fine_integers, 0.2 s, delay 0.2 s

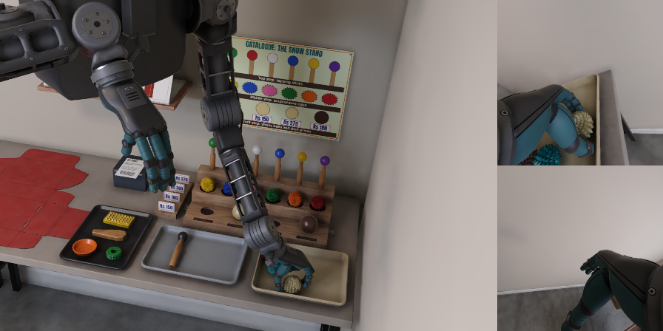R 422 -201 668, 0 0 -100, 100 0 0, 96, tips 15 -12 123, 21 106 124, 4 106 125, -13 107 122. L 346 321 33, 0 1 -100, -42 -91 0, 63, tips 15 -7 124, 23 -86 126, 6 -86 125, -10 -40 66. Base. Camera 1092 -641 1170, -60 60 -53, 68 73 7
42187,-20068,66775,-22212,-22213,7,9600,1493,-1203,12306,2112,10565,12424,394,10633,12532,-1255,10669,12162,34589,32055,3259,-30621,6804,29,6335,1495,-746,12441,2312,-8582,12581,607,-8580,12520,-988,-4032,6591,0,0,0

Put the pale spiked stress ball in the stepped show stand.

42180,-20054,66768,-22204,-22211,12,9600,1492,-1200,12307,2112,10562,12425,393,10631,12533,-1256,10666,12164,34601,32160,3234,-30616,6806,20,5132,1595,-1646,12441,2112,-8082,12581,407,-8280,12520,-988,-4035,6642,-18,-11,-1
